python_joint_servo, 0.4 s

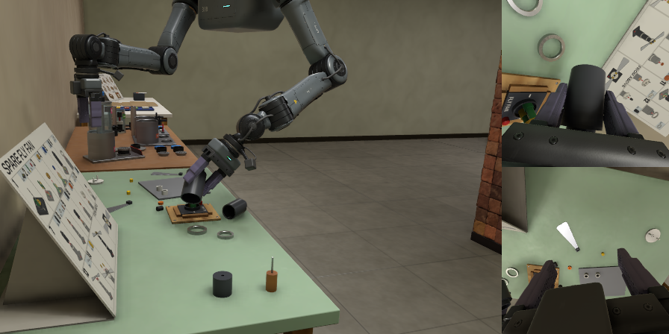R joints 29 -15 -24 68 0 -100 28, 541 22 259, 0 0 -100, 0 -100 0, 94. L joints -27 21 13 97 -33 -19 -56, 383 361 124, 67 -21 -71, 74 9 67, 54. Torso joints 625. Base. Camera 960 1319 438, -60 -76 -23, -79 61 3
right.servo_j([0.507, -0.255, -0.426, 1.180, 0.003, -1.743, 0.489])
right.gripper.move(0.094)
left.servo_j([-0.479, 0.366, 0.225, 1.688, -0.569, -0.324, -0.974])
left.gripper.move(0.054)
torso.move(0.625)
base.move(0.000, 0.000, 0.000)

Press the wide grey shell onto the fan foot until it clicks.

right.servo_j([0.507, -0.255, -0.426, 1.178, 0.003, -1.740, 0.490])
left.servo_j([-0.532, 0.174, 0.318, 1.807, -0.643, -0.420, -0.587])
left.gripper.move(0.044)
